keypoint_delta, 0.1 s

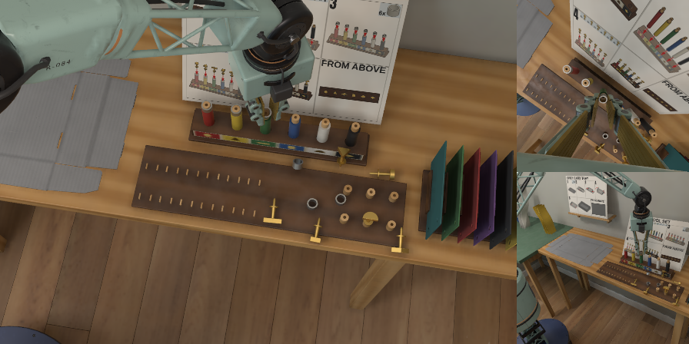R 12 1139 548, -2 100 3, 94 0 35, 20. Base. Camera 1278, 0 94 35, 100 0 0

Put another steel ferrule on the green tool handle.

R497501506523500500486499486
